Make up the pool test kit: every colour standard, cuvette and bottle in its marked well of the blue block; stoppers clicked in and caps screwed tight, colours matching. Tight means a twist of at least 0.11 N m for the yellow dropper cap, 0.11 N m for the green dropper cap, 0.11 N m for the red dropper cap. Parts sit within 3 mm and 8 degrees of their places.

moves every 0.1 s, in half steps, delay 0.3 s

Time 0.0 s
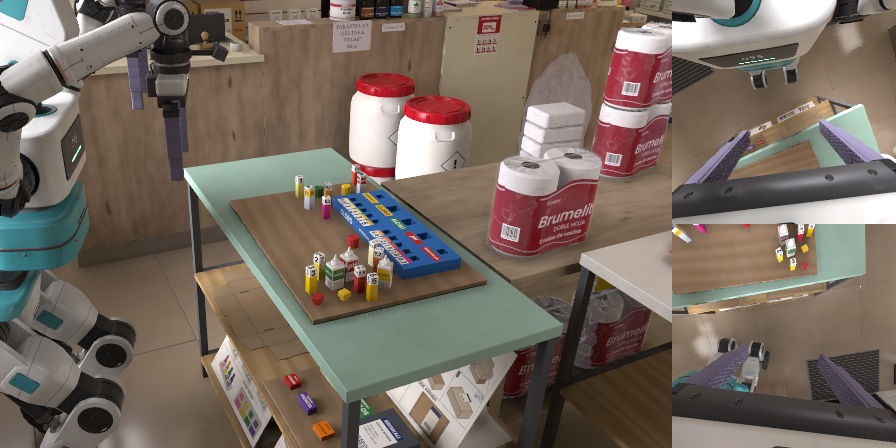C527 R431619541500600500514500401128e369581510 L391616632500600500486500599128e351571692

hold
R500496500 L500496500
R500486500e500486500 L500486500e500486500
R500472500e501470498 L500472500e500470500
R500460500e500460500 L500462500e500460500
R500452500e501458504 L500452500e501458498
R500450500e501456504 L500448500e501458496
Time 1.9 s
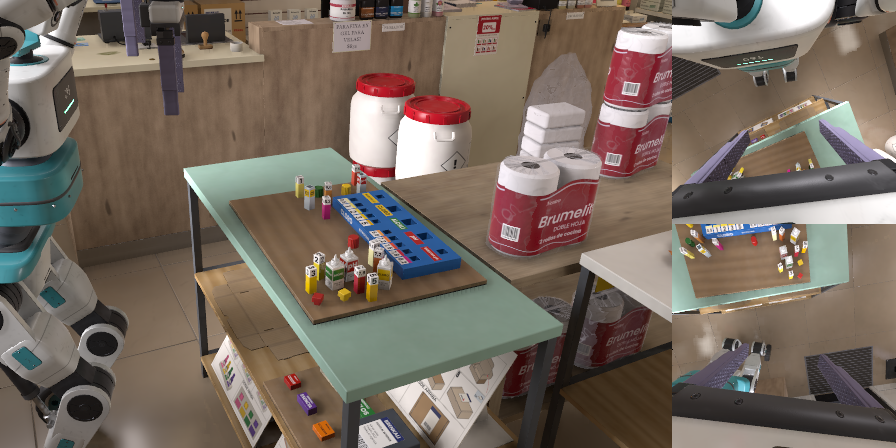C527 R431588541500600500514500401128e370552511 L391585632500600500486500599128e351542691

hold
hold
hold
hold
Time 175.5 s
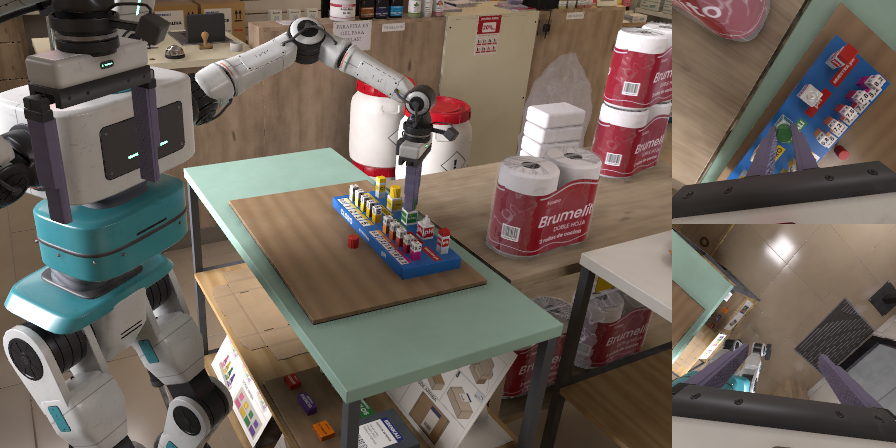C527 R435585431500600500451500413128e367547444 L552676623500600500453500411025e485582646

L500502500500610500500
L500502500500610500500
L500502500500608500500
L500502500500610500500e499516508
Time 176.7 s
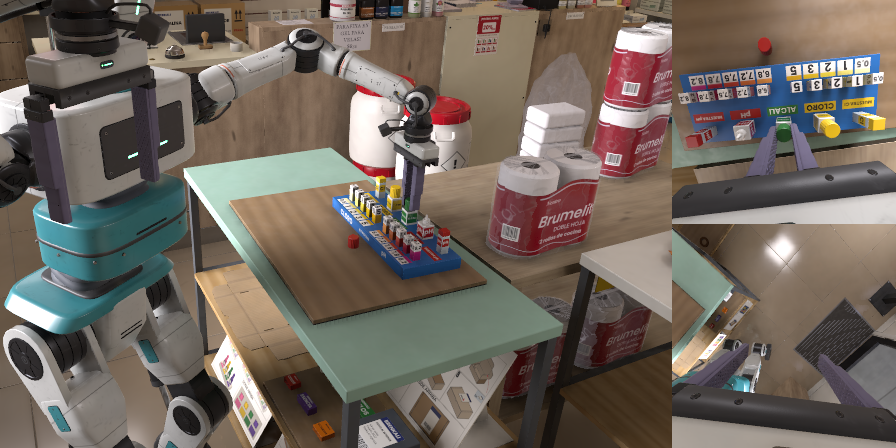C527 R435585431500600500451500413128e367547444 L552676623500600500457500590025e485588649

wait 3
L497500501500502500500
L497498503500500500500
L495494507500496500500
L494490511500494500500
L492486516501490503500
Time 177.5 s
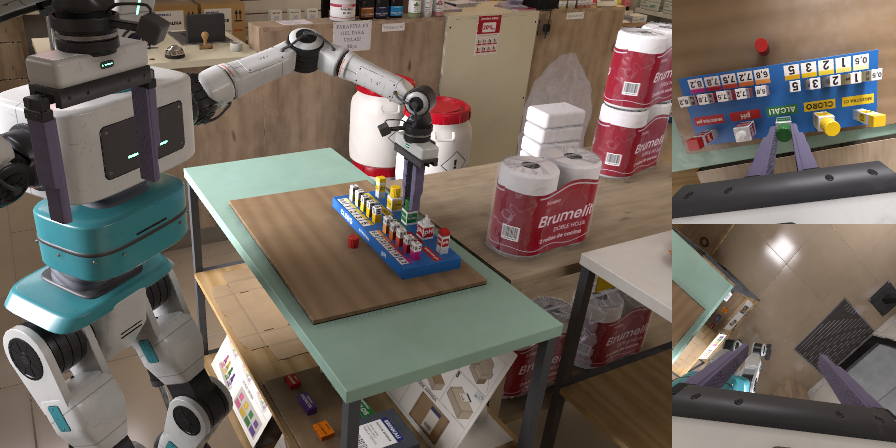C527 R436585431500600500451500413128e367547444 L552676623500600500460500592025e485588649

L491486520503486503500e495490502
L487486525505484504500e492486504
L485486531507484505500e490486505
L481486536509480505500e489488507
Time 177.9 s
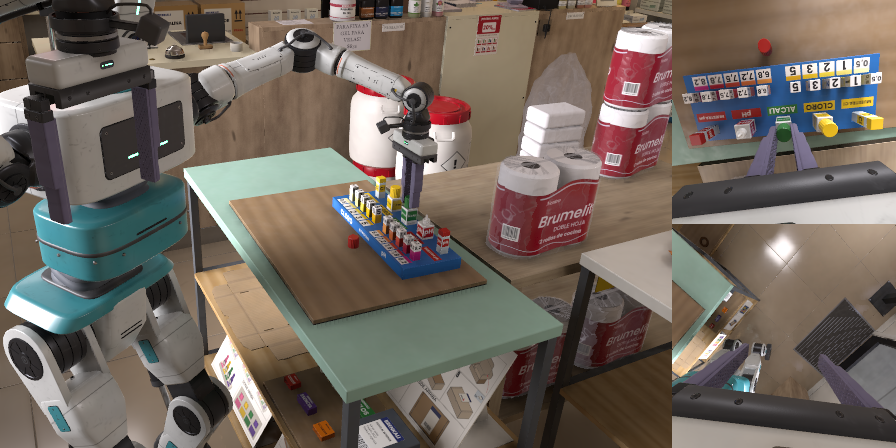C527 R435585431500600500451500413128e367547444 L552674624501600497456503590025e483588651

L478486537511478506500e489488507
L476488536511476506500e489488507
L484484522502476501500e483492513
L483486517500476500500e479496516
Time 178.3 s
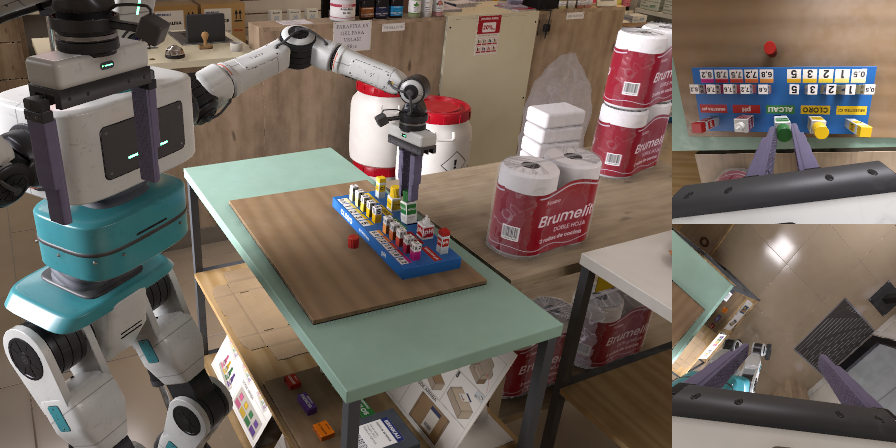C527 R436585431500600500451500413128e367547444 L550670627502600495446505584027e480587655

L481486517502476501500e481502517
L479488516502476501500e481500517
L475492516501474503500e479500516
L470494517503474503500e483498513
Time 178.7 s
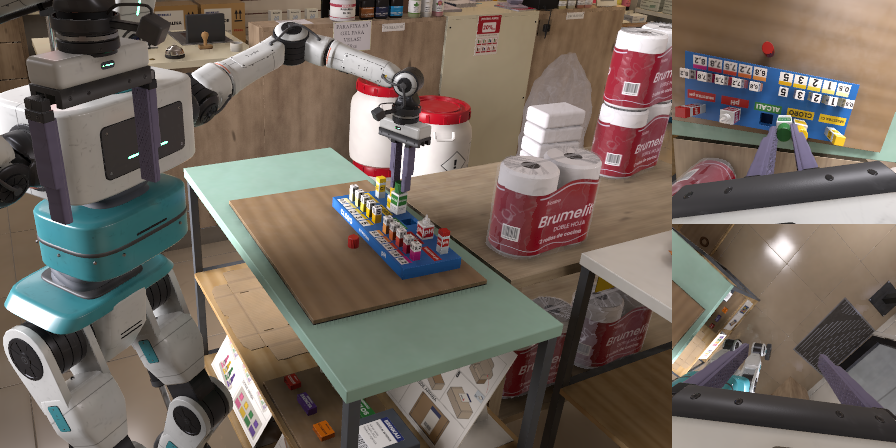C527 R436585431500600500451500413128e368547444 L546668633500600499431501573025e476586658

L468498518506474506500
L466500517506472506500
L473498503502472501500
L472498494500470500500e477504515
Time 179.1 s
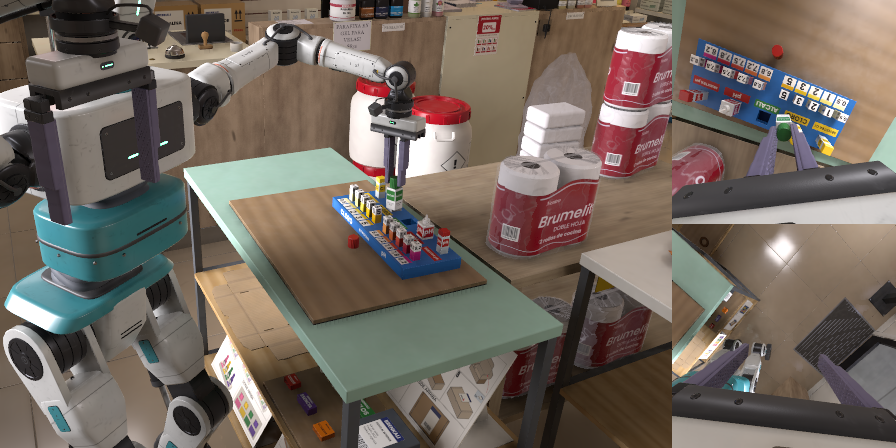C527 R436585431500600500451500413128e367547444 L542665634502600497419504559025e470588662

L470500489500468500500e479512516
L468504482499468502500e481522517
L470504478499470504500e489528513
L465506472498474506500e494534511
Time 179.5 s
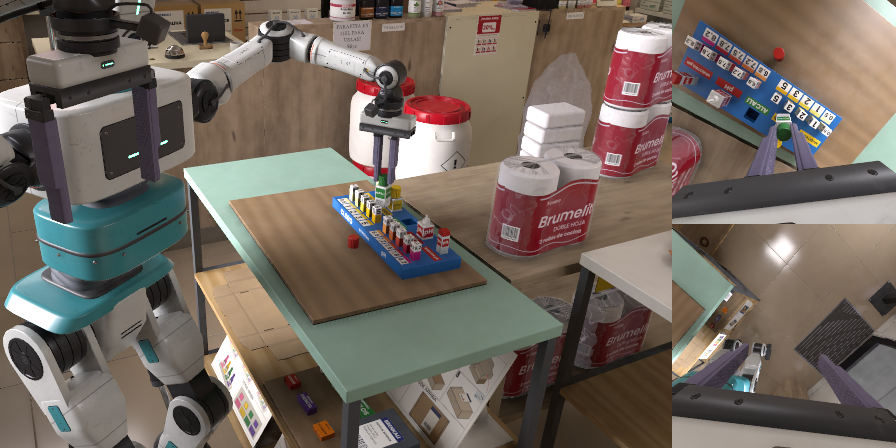C527 R436585431500600500451500413128e367547444 L535665636500600500408500539025e466587665

L474502465497478503500e497538509
L474502461496480505500e502536505
L472502460497480508500e511536500
L469502461497480509500e513538498
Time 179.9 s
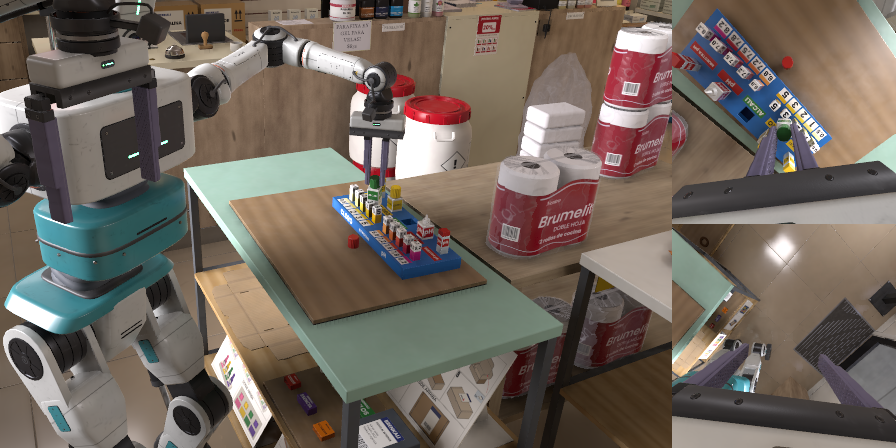C527 R436585432500600500451500413128e367547444 L530665633502600501401502517025e463591668

L468500459496480511500e513536498
L470498459496480511500e519530494
L485496465499482504490e517522494
L490492462499486502500e517518494
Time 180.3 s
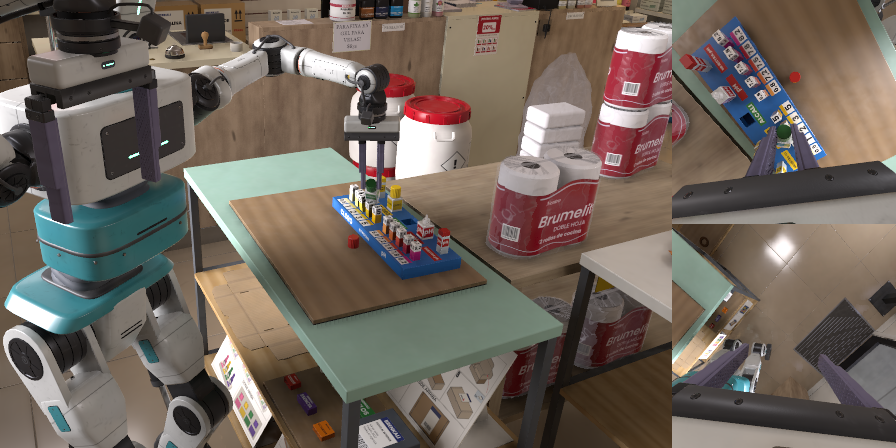C527 R436585431500600500451500413128e367547444 L527665626504600501400504504026e463597669

L489488466499486502500e516514491
L490486469500486500500e514512492
L491486471500488500500e514510492
L493484474500488500500e514506492
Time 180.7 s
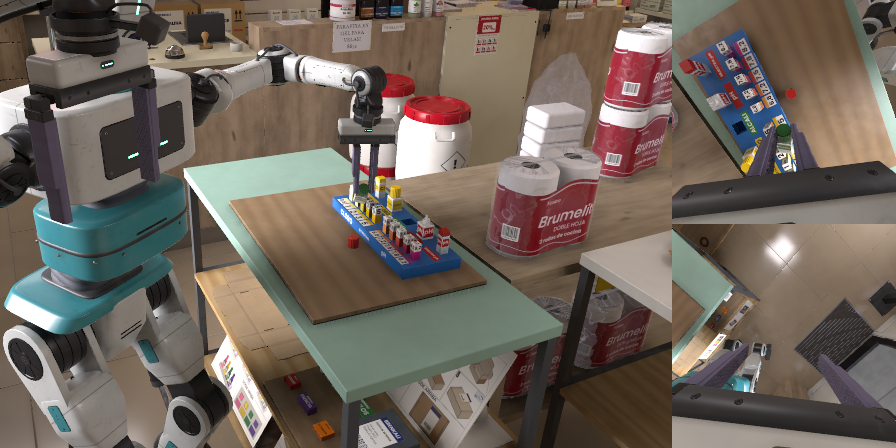C527 R435585431500600500451500413128e367547444 L522664618500600500401500490025e466602667

L493484474500488500500e512502491
L493484478500490500500e514506492
Re500504500 L494484481500490500500e511498493
L495484483500490500500e509494493
